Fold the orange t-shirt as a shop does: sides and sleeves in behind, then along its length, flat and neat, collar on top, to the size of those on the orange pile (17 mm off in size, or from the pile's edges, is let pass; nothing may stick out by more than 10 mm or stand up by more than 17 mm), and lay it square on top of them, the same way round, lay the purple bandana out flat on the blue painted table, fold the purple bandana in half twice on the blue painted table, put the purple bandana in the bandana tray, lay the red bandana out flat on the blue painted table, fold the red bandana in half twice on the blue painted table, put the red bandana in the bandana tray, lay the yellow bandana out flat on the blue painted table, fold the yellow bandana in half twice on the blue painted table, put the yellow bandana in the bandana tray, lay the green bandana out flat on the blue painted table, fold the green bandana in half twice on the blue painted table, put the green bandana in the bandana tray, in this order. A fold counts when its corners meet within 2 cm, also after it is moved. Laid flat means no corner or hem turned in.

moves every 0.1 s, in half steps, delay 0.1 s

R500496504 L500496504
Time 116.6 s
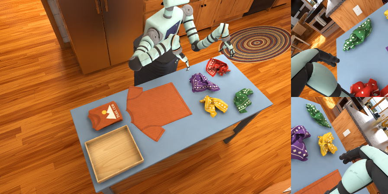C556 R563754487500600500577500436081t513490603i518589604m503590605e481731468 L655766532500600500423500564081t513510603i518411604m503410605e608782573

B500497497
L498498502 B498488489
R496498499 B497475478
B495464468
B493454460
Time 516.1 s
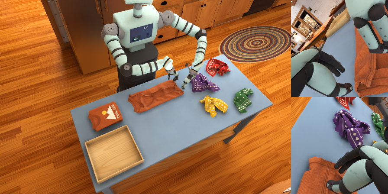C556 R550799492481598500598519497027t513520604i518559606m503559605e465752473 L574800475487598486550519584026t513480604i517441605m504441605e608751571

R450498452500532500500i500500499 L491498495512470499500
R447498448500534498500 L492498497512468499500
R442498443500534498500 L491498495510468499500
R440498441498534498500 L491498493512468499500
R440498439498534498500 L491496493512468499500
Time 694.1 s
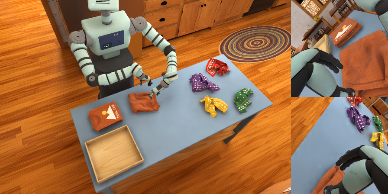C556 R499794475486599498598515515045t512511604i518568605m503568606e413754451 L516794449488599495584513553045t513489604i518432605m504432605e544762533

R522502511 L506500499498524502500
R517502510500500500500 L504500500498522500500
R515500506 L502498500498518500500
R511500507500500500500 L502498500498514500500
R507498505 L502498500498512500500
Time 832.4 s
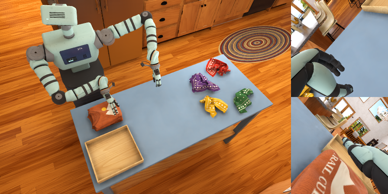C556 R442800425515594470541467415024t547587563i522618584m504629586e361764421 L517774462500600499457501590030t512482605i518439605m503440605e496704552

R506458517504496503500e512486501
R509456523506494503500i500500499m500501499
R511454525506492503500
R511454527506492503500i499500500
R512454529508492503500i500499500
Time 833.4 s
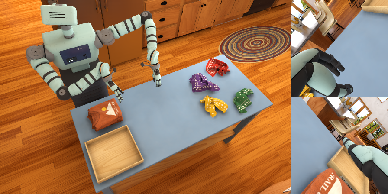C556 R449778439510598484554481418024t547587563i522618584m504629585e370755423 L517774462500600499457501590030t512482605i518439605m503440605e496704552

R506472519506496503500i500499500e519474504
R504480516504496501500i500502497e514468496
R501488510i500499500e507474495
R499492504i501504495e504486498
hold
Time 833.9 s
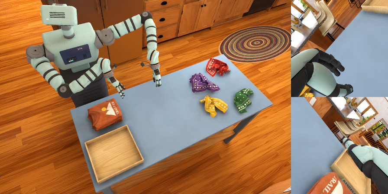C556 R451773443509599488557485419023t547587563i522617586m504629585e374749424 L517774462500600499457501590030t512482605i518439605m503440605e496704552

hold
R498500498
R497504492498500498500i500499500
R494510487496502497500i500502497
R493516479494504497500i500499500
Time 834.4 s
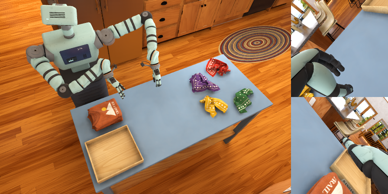C556 R451774442510599487557484420023t547587563i522617586m504629585e374749423 L517774462500600499457501590030t512482605i518439605m503440605e496704552

R493522473491506495500i500504495
R492524469491506493500
R492528467489506493500
R491532463487506494500
R491536461487508492500
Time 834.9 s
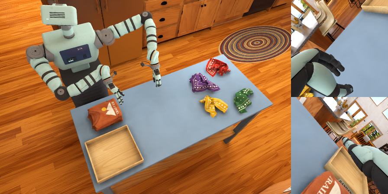C556 R450781433513597478552474418024t547587563i522618584m504629585e369752421 L517774462500600499457501590030t512482605i518439605m503440605e496704552

R491538459487508492500
R493538459489508493500i500499500
R493538461489506493500i500502497e491502493
R491538463487506494500i500499500e491502495
R492536467489506493500i501504495e494508499
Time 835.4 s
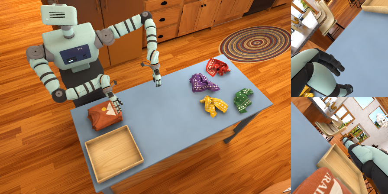C556 R449793421518592466544461419023t547587563i522617586m504629585e365755419 L517774462500600499457501590030t512482605i518439605m503440605e496705552

R495534472491506495500
R495532476493504495500
R496528484496502497500
R497524488498502498500
R497522494498502498500i500499500
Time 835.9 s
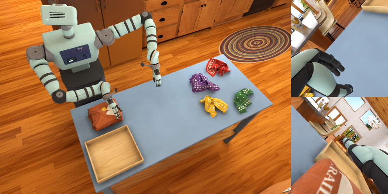C556 R448802414520589459539454420024t547587563i522618584m504629585e363758419 L517774462500600499457501590030t512482605i518439605m503440605e496705552

R498520500i500502497
R498520500i500499500e505502505
R498522498i500504495e505500505
R498522498e505504507
R498520500
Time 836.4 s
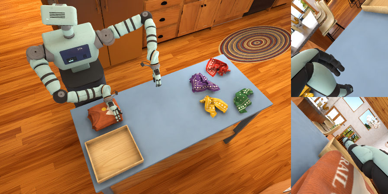C556 R448809413520588458538453420023t547587563i522617586m504629585e364760421 L517774462500600499457501590030t512482605i518439605m503440605e496704552

R498518502
R496516500i500499500
R496514500i500502497
R498512500i500499500
R498508500i501504495
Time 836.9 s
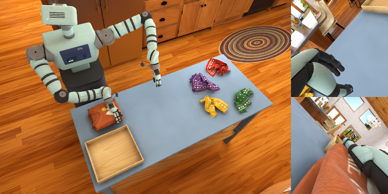C556 R448815413520588458538453420023t547587563i522617586m504629585e365762423 L517774462500600499457501590030t512482605i518439605m503440605e496704552

hold
R498500502
R498498500i500503496
hold
Ri500499500
Ri500502497
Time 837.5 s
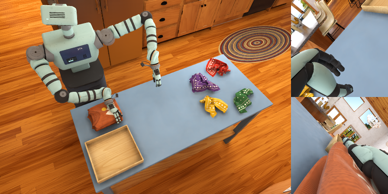C556 R448816413520588458538453420024t547587563i522618584m504629585e365763423 L517774462500600499457501590030t512482605i518439605m503440605e496704552

hold
hold
R496502502
R496508502t500501499
R498510500
R498510500
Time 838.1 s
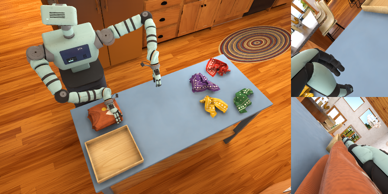C556 R448817413520588458538453420024t547587562i522618585m504629585e365763424 L517774462500600499457501590030t512482605i518439605m503440605e496705552

R498510500
R498508500t500499501
R496508500
R496510499i500500499
Rt501499502i501503495
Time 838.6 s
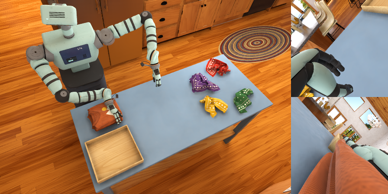C556 R448819413521589458538454420023t546588561i522618584m504629585e365764424 L517774462500600499457501590030t512482605i518439605m503440605e497705552

Ri501504494
R498510498i501505493
Rt500499502i500501496
R496510499i500501496
Rt500498503i500501497
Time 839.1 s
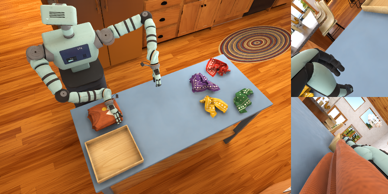C556 R448819413521589459538454420024t547588561i523620582m504629585e365764424 L517774462500600499457501590030t512482605i518439605m503440605e497705552

Rt500498503i500501500
R496512499t500498503i500501501
Ri500499502
hold
R498510498i500499501
hold
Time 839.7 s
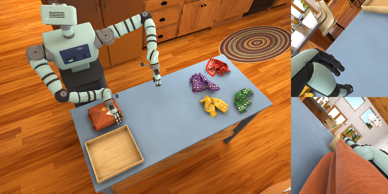C556 R448819413521589459538454420025t546587562i523621581m504629585e365764424 L517774462500600499457501590030t512482605i518439605m503440605e497705552

R496512499
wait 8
Rt501498503
R498500500500500500500
R498504498498500500500
hold
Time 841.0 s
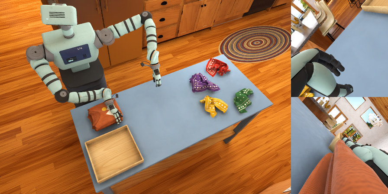C556 R448819413521589460538455419026t547586564i523621581m504629585e365764424 L517774462500600499457501590030t512482605i518439605m503440605e497705552

R494502499t500499501
R496494499t500499501
R498486498
R496478500498500500500
R496472500t500500499
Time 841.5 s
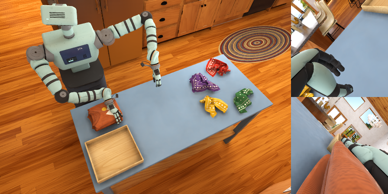C556 R448817413521589459538454420026t547586564i523621581m504629585e364764424 L517774462500600499457500590030t512482605i518439605m503440605e496705552

R496470500t499501499
R498468502t499502498e503486494
R498468502e503484494
R498468500t500501499e501488494
R498468500e501490494
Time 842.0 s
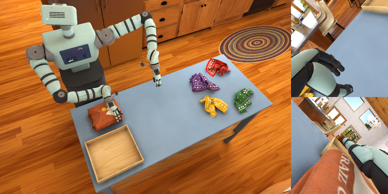C556 R448809413521589458538454420025t547587563i523621581m504629585e364761421 L517774462500600499457501590030t512482605i518439605m503440605e496704552

R496468500
R497468504
R499468508500500502500
R500464516502498504500
R499460524506496503500e505486495
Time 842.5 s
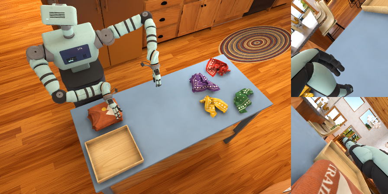C556 R448801414520589459539454420025t547587563i523621581m504629585e363759420 L517774462500600499457501590030t512482605i518439605m503440605e496704552

R500458532508494503500
R501454540509494505500
R501452544509494507500
R502454548511492509500
R502454550511492509500e521488509
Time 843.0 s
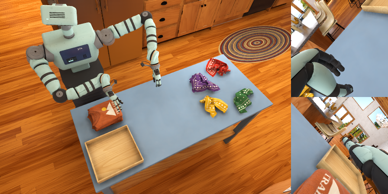C556 R449789425517593468546463419025t547587563i523621581m504629585e365757420 L517774462500600499457501590030t512482605i518439605m503440605e496704552

R502454550511492507500e524488513
R502456550513492506500e522492515
R502460548511492507500
R501466542509494507500
R500470536509496505500e520488514
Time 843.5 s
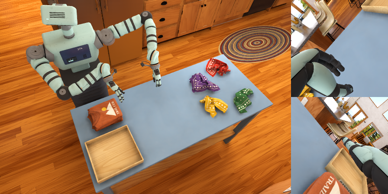C556 R450778438512597479554476420025t547587563i523621581m504629585e371755423 L517774462500600499457501590030t512482605i518439605m503440605e496704552

R499476528506496503500e517476504
R498482518504496503500e512472499
R498488512e508480497
hold
hold
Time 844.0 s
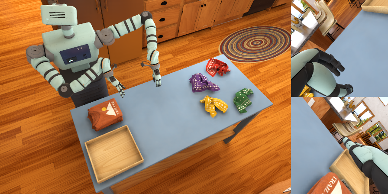C556 R451774444510598484557481420025t547587563i523621581m504629585e375750425 L517774462500600499457500590030t512482605i518439605m503440605e496704552

hold
Rt502499500i500499501
Rt514487508i499493508m500495505
Rt519463523i497483516m500484513
Rt504438537i496475519m500473517
Rt470422537i496475516m500473513
Rt450431522m500479508
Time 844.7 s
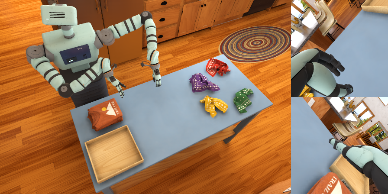C556 R451774444510598484557481420039t564559581i520606595m504615597e375750425 L517774462500600499457501590030t512482605i518439605m503440605e496705552

Ri499491504m500487504
Rt479481499m500491502
Rt494491498
R496498500t495505500i500495501m500492500
R496498497502500500500t495512500i500490501m500488500
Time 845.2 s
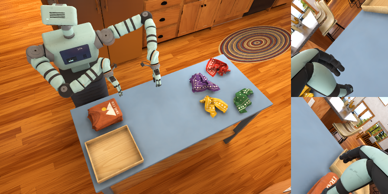C556 R451774444510598484557481420081t517492604i518589604m504591605e375750425 L517774462500600499457501590030t512482605i518439605m503440605e496705552

R493500491502498502500t496512501i500486501m500488500
R490500485502496502500t499509500i500487500m500488500
R488502481502496502500t500505499i500488500m499488500
R487504475502494502500t500502498i500489500m499488500
R486506471504492501500t500506499i500495500m500489500
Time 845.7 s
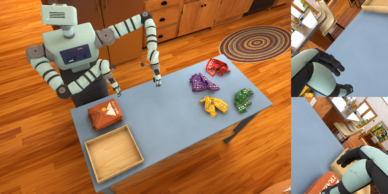C556 R449775441509599486559484421056t513505605i518572605m504574605e372750422 L517774462500600499457501590030t512482605i518439605m503440605e496705552

R484506466504494503500t500510500i500495500m500495500
R481508464504494503500t500501500i500499500m501500500
R481508462504492503500t500504500i500494500m500498500
R481510460504490503500t500501500i500498500m500498500
R481512460504490503500t500504500
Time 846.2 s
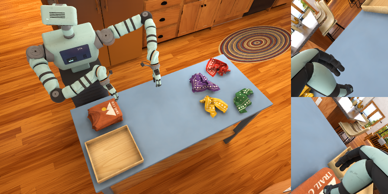C556 R446777433507599490564488424042t513511605i518565605m504566605e363751416 L517774462500600499457501590030t512482605i518439605m503440605e496705552

R481510460504492503500t500503500i500498500
R483510462504492503500t500510499i500494499m500496499
R483512462505490505500t500501500i500500499m500499500
R485512464504492503500t500501500i500502500
R486512467504492503500
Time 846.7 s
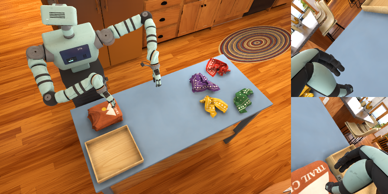C556 R441782420503600496572495431030t513518604i518559605m504562605e354752411 L517774462500600499457501590030t512482605i518439605m503440605e496704552

R486512471504492503500t500499500m500501500
R489512475504494503500
R494512481502494502500
R494510485502496502500t500505500i500495500m500495500
R494510487502496500500
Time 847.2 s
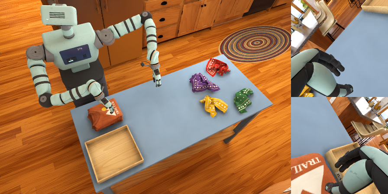C556 R439786413500600500577500436034t513516604i518563605m504563605e349753409 L517774462500600499457501590030t512482605i518439605m503440605e496704552

R497512490500494500500t500505500i500495500
R497512492500494500500t500504500i500495500m500495500
R497512492500496500500t500504500i500495500m500495500
R497514492500496498500t500504500i500495500m500495500
R497514492500496498500t500504500i500495500m500495500
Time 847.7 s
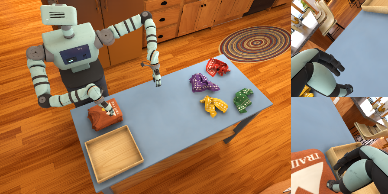C556 R438790409500600501580501439021t513522605i518555605m504556605e347755409 L517774462500600499457501590030t512482605i518439605m503440605e496704552

R497514494500496500500t500504500i500495500m500495500
R498514496500496500500t500504500i500495500m500495500
R498514496500496500500t500505500i500494500m500495500
R498514496t500505500i500494500m500495500
R498514498t500505500i500494500m500495500
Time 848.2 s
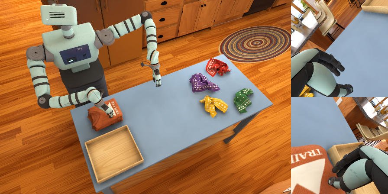C556 R438795408500600501582501443008t513528605i518548606m504548605e345757409 L517774462500600499457501590030t512482605i518439605m503440605e496704552

R498514500t500505500i500495500m500495500
R498514500t500505500m500496500
R498516500t499505500i500497499m500496500
R498516500t500506500i500495499m500495500
R496514499t500507500
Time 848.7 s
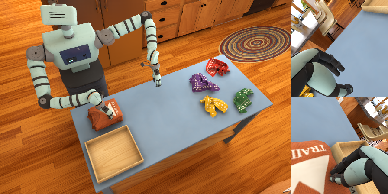C556 R439800407500600501582501443000t513534605i518543606m504542606e345760410 L517774462500600499457501590030t512482605i518439605m503440605e496704552

R496510500t500507498i499496499m500498499
R498506500t501515495i499492497m500495497
R500502498t502523491i498487494m501492496
R500500496t503524491i498485493m501492496
R499500492t503523491m501492496
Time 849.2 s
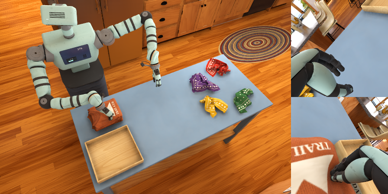C556 R439803407500600501582501443000t512536605i518541605m503539605e345761411 L517774462500600499457501590030t512482605i518439605m503440605e496704552

R501500490
R503498490
R501498490
R501500490
R499498492
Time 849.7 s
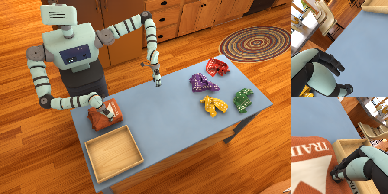C556 R440803404500600501582501443000t511539605i518540605m502537605e346761411 L517774462500600499457501590030t512482605i518439605m503440605e496705552

R497498494
hold
R498498498
hold
hold
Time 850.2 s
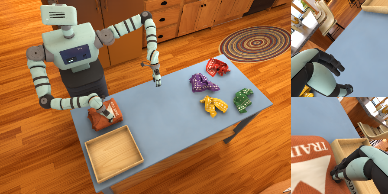C556 R440804402500600501582501443000t511539605i518540605m502537605e346760411 L517774462500600499457501590030t512482605i518439605m503440605e496705552

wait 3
R494492501
R492484499
R490476497
R488472498
R486474498t504521491
R484480498500498500500
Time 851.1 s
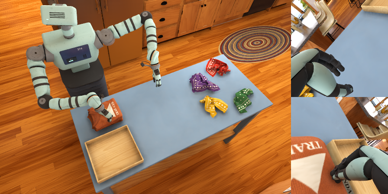C556 R438800402500600501582501443000t511539605i518540605m502537605e344759409 L517774462500600499457501590030t512482605i518439605m503440605e496704552

R477488495
R471494496e475494491
R463498495
R457500493t502498500i500501500m501504500
R455502494
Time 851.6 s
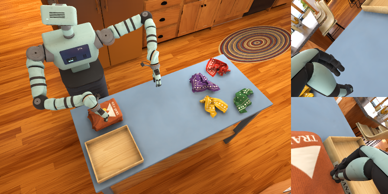C556 R432797400500600501582500443000t511539605i518540605m502537605e338757407 L517774462500600499457501590030t512482605i518439605m503440605e496704552

R457500493t501498499i500501500
R465500494i500499500
R475502497t500501499i500498500
R488506498t500503499i500496499
R494512499
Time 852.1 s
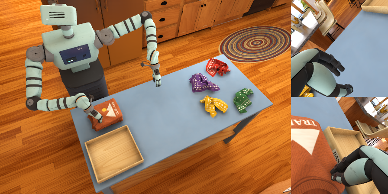C556 R422798399500600501583500443000t512537604i519543606m503541605e328758406 L517774462500600499457501590030t512482605i518439605m503440605e496704552

R496516500
R498516500t500505499i499494498m500496500
R498514500t501513497i498490496m500494499
R496512499t503520493i497485493m501492497
R496506497t503522491i497485493m501492496
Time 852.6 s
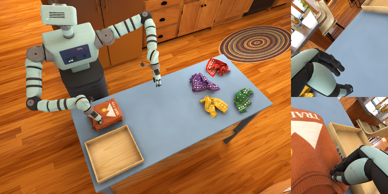C556 R422803398500600501582501443000t512538604i519541605m503539605e328761407 L517774462500600499457501590030t512482605i518439605m503440605e496704552

R493502495
R493500491
R492500487
R492500485
R492500485
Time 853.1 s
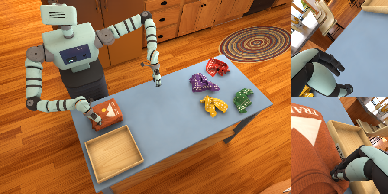C556 R421804396500600501583501444000t512539605i518541605m505538605e327761407 L517774462500600499457501590030t512482605i518439605m503440605e496704552

R492500485
R494500487
R495500491
R495498495
R496492499
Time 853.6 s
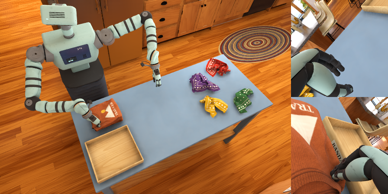C556 R420804392500600501583501443000t512539605i518540605m505538605e326760407 L517774462500600499457501590030t512482605i518439605m503440605e496704552

R496484500
R496476502
R495470507
R495470509
R495474511
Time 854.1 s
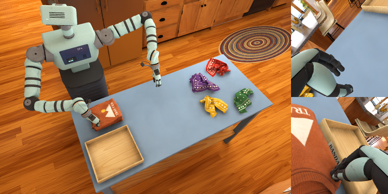C556 R419801392500600501582501443000t512539605i518541605m505538605e325758406 L517774462500600499457501590030t512482605i518439605m503440605e496704552

R492482515500496500500
R490488519500492500500t501500500i500501500m498503500
R489490528500486500500t501498500m498504500
R488490536500482500500
R489490542500478500500
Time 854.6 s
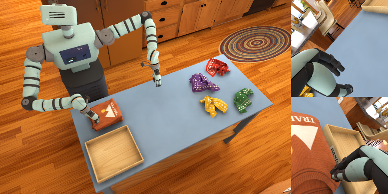C556 R417796397500600500586501449000t512539605i518544606m504539605e323756405 L517774462500600499457501590030t512482605i518439605m503440605e496704552

R487492544500474500500t501500499i499496499m500501500
R487492544500472500500t500500499i499497499
R487492544502472500500
R489494542502476500500i500497499m499502501
R490496533500480500500
